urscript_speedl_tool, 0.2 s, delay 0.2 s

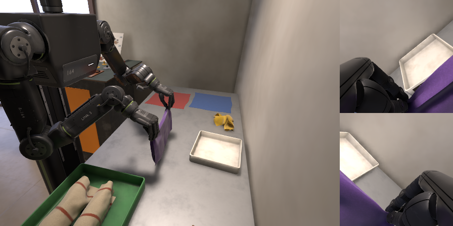R -49 408 576, 22 97 -6, 95 -23 -22, 0, tips 12 36 104, 18 43 106, 2 39 106, -11 38 102, -23 39 91. L 6 408 812, 22 97 -5, -95 23 23, 0, tips 12 -33 105, 19 -41 105, 4 -39 105, -10 -38 102, -24 -40 92. Base. Camera 1383, 1 48 88, 100 -3 0

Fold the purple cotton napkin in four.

speedl(in_tool([-0.002, 0.011, -0.004, -0.03, -0.01, 0.04]), a=5) # right
rq_move(255) # right
set_thumb([0.000, 0.000, 0.000]) # right
set_index([0.000, 0.000, 0.000]) # right
set_middle([0.000, 0.000, 0.000]) # right
set_ring([0.000, 0.000, 0.000]) # right
set_little([0.000, 0.000, 0.000]) # right
speedl(in_tool([-0.001, -0.016, -0.002, 0.03, 0.00, -0.01]), a=5) # left
rq_move(253) # left
set_thumb([0.000, 0.000, 0.000]) # left
set_index([0.000, 0.000, 0.000]) # left
set_middle([0.000, 0.000, 0.000]) # left
set_ring([0.000, 0.000, 0.000]) # left
set_little([0.000, 0.000, 0.000]) # left
set_base([0.000, 0.000, 0.00])
